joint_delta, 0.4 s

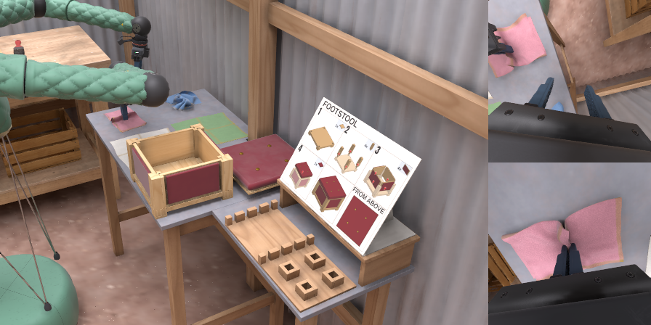R joints 77 15 -102 102 74 -77 89, 636 142 17, 0 0 -100, 1 -100 0, 3. L joints 80 52 -89 99 -91 91 16, 766 307 137, -17 0 -98, 50 86 -9, 60. Torso joints 724. Base. Camera 43 -1941 1103, 42 74 -53, 87 -49 1

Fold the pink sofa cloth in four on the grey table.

R518505519518525481498502 L499500500501499499500500 T501 B500500500
